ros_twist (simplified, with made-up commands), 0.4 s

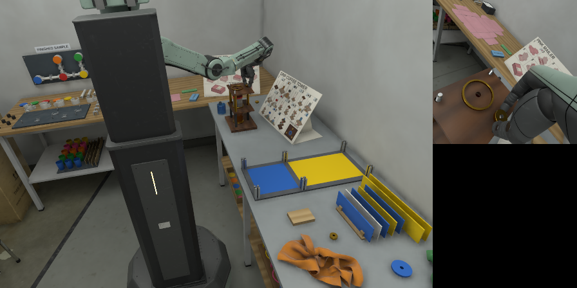R 484 -561 261, 0 0 -100, 94 34 0, 12, tips 21 34 149, 21 75 151, 8 54 84, -13 50 74. Base. Camera -1051 -116 885, 83 -13 -54, -19 -98 -7

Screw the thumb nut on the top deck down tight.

twist: {linear: {x: 0.000, y: 0.000, z: 0.000}, angular: {x: 0.00, y: 0.00, z: 0.00}}
gripper: {position: 0.017}
thumb: {thumb_x: -0.030, thumb_y: -0.006, thumb_z: 0.000}
index: {index_x: 0.024, index_y: 0.006, index_z: 0.000}
middle: {middle_x: 0.000, middle_y: 0.000, middle_z: 0.000}
ring: {ring_x: 0.000, ring_y: 0.000, ring_z: 0.000}
cmd_vel: {linear: {x: 0.000, y: 0.000}, angular: {z: 0.000}}
